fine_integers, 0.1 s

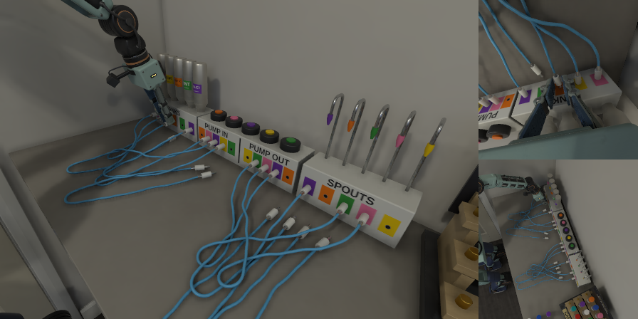R 610 230 930, 35 0 -94, -1 100 0, 19. Base. Camera 220 -419 1227, 65 56 -52, 68 -74 6
60968,23024,93043,-101,27815,28,1943,0,0,0

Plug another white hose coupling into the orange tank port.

60669,23028,92892,-164,27772,38,1946,-7,0,1
